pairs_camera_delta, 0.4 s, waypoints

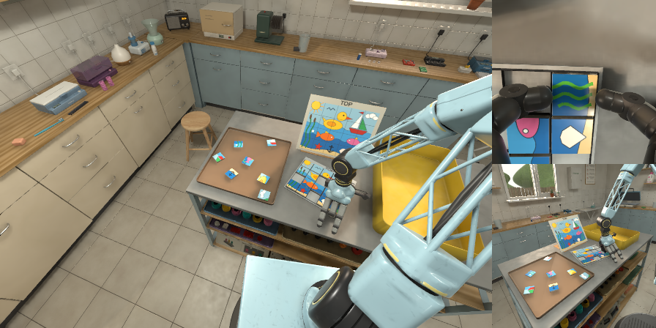R 407 199 901, 16 74 65, -60 60 -53, 45, tips 0 -35 158, 30 115 165, 0 33 161, -30 117 164. Base. Camera 844, 0 -63 -78

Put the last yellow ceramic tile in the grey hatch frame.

position x=+0 y=-1 z=-1 grip=+5 thumb thumb_x=+0 thumb_y=-3 thumb_z=+1 index index_x=+0 index_y=+8 index_z=-7 middle middle_x=+0 middle_y=+3 middle_z=+1 ring ring_x=+0 ring_y=+7 ring_z=-7 | base forward=+0 left=+0 turn_left=+0.0
